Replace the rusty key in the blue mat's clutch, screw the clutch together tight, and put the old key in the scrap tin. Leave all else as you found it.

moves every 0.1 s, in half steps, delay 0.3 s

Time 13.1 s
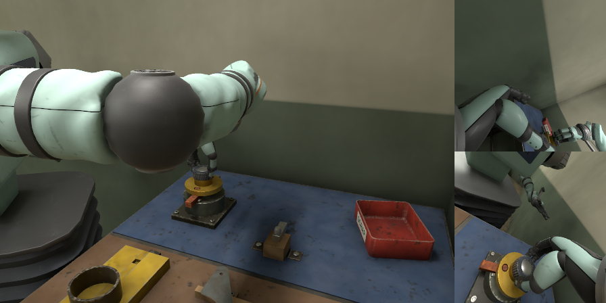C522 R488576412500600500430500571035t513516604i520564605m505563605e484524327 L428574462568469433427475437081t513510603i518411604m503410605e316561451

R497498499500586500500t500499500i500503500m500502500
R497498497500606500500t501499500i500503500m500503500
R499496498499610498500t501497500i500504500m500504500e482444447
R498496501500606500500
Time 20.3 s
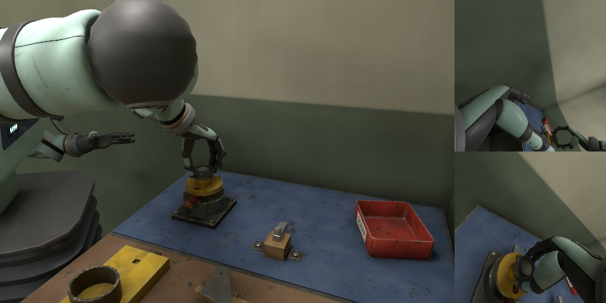C522 R488575412499600500575501566034t512516604i520563605m505563605e484510328 L427574462568469433427476437081t513510603i518411604m503410605e316561451

R498498501500408500500t501510498i499493499e502528495
R498498501501404502500t501511498
R498498501501394502500t500512498
R498498501501390502500t500514497i500492498m500493498
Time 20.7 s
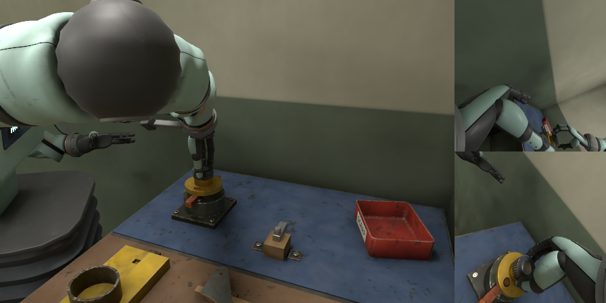C522 R488575412501600499510501599035t513516605i520564605m505563605e481510319 L427574462568469433427476437081t513510603i518411604m503410605e316561450

R497498499501390502500i500492499
R497498499501416502500t500507499i500496499m500497499
R497498499500458500500t501500500i499500500m500500501
R497498499499516498500t501499500i499501500m500501500
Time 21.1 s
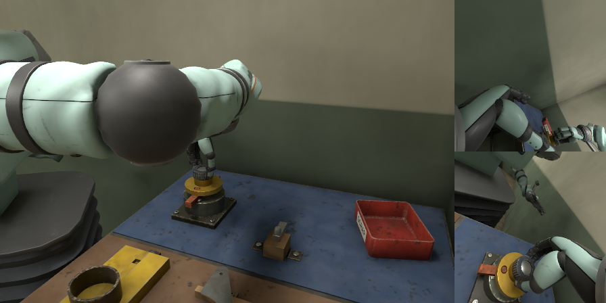C522 R488575412500600499437500577035t513516604i520564605m505563605e484522325 L427574462568469433427476437081t513510603i518411604m503410605e316561450

R499498496499572498500t500498500i500502500m500502500
R499498496500602500500t500498500i500503500m500503499e483470432
R499498498500610500500t500497500i500504500m500503500
R500496500501606497500t500496500i500504500m500504500
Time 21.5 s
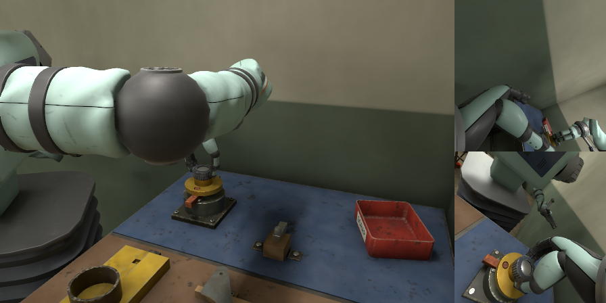C522 R488575412500600499427501569038t513513605i519565605m505564606e485524331 L427574462568469433427475437081t513510603i518411604m503410605e316561450

R498496501502598499500t500498500i500502500m500502500
R494496500503592501500
R496496500500592500500e502502506
R498496501502596499500t500503500i500498500m500498500
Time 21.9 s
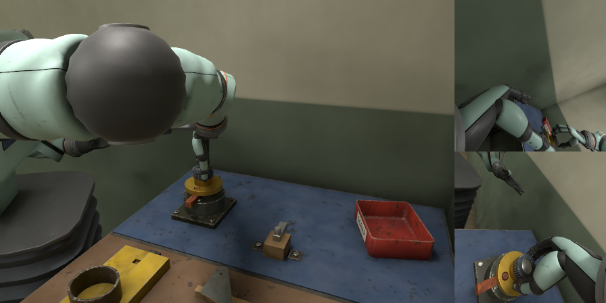C522 R488576412501600499498502600045t513511605i520569605m505568606e482515320 L427574462568469433427476437081t513510603i518411604m503410605e316561450

R501496502501604497500t500506500i500495500m500495500
R501494502501604497500
R499494503501570497500t500505500i500495500m500495500
Rt500499500i500498500m500499500
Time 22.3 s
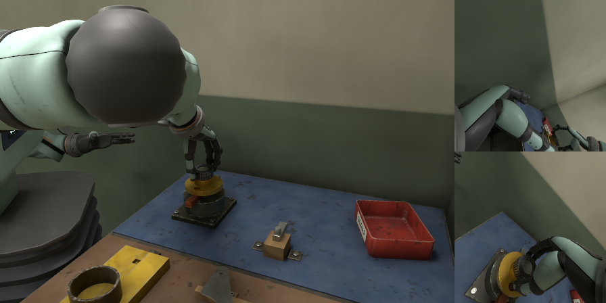C522 R488576411499600499564501577044t513511605i519568605m505568605e482512321 L427574462568469433427476437081t513510603i518411604m503410605e316561451

R497498499498468501500t501508499i500497500m500497499
R499498498498418501500t502516497i500494499m500493498
R499498496500398500500t502523494i499490498m500490497
R499498496500398500500
